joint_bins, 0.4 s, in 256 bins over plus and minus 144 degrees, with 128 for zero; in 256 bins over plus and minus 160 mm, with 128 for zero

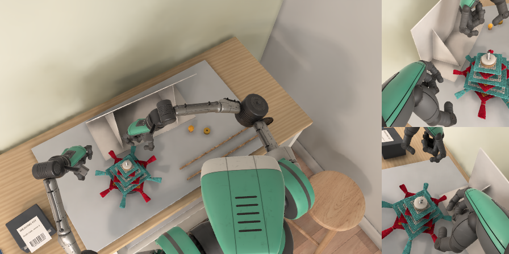R joints 104 18 -72 93 83 -79 45, 489 102 996, -27 10 -96, 80 58 -16, 22, tips 16 21 106, 17 72 108, 6 43 73, -10 41 62, -22 39 58. L joints 64 54 -19 93 93 -97 -12, 526 285 982, -19 -18 -97, -71 70 1, 27, tips 16 -18 107, 16 -76 108, 6 -43 74, -10 -40 66, -22 -39 60. Torso joints 167. Base. Camera -45 374 2261, 35 -33 -88, -57 -82 8

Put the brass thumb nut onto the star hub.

121 145 131 139 132 132 108 57 128 128 128 128 128 127 128 128 129 128 128 130 128 128 129 128 128 128 128 128 128 128 71 128 128 128 128 128 128 128 128 128 128 128 128 128 128 128 128 128 128 128
